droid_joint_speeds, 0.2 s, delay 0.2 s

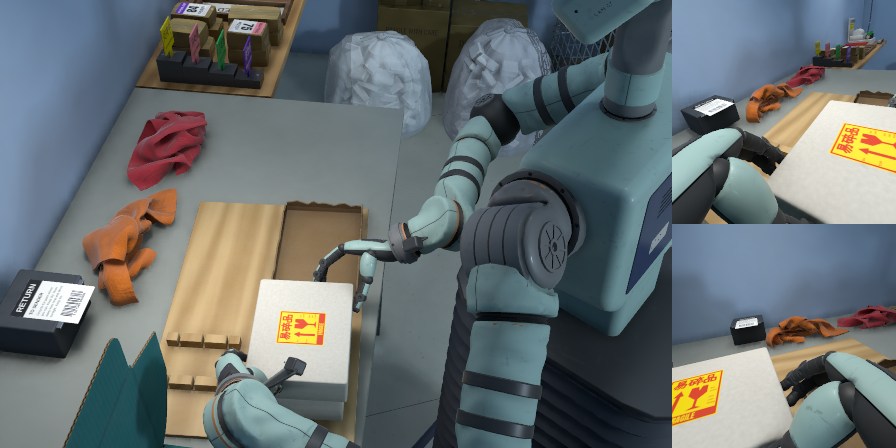R joints 63 -1 -84 101 22 -84 161, 292 269 114, -3 78 -62, 100 4 0, 61, tips 12 -2 105, 17 76 105, 3 67 105. L joints -29 44 41 113 121 -85 19, 272 455 115, 2 -58 -81, -100 -3 0, 53, tips 12 -7 104, 17 -76 106, 3 -68 105. Torso joints 262. Base. Camera -213 823 1037, 47 -52 -72, -74 -67 -1

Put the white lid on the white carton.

[-0.08, -0.01, -0.08, -0.12, -0.15, 0.14, 0.01, 0.43, 0.000, 0.000, 0.000, 0.000, 0.000, 0.000, 0.000, 0.000, 0.000, 0.05, -0.10, -0.08, -0.09, -0.09, 0.02, -0.13, 0.53, 0.000, 0.000, 0.000, 0.000, 0.000, 0.000, 0.000, 0.000, 0.000, 0.000, 0.000, 0.000, 0.00]
